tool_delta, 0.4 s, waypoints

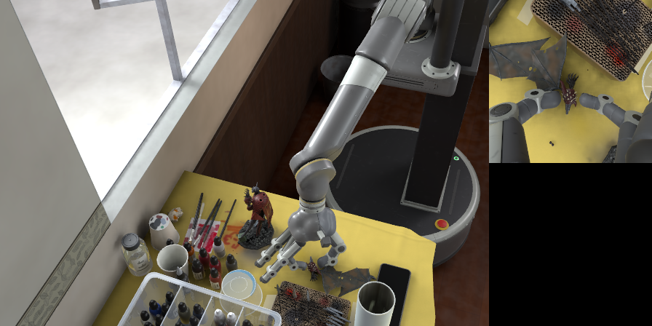R 62 1239 733, -3 94 -35, -98 -10 -19, 27, tips 0 -26 158, 30 125 157, 0 24 160, -30 125 157. Camera 1253, -6 75 66, 100 8 0

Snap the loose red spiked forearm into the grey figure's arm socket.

R498500507500500501494t500502499i500494505m500494499r500494505
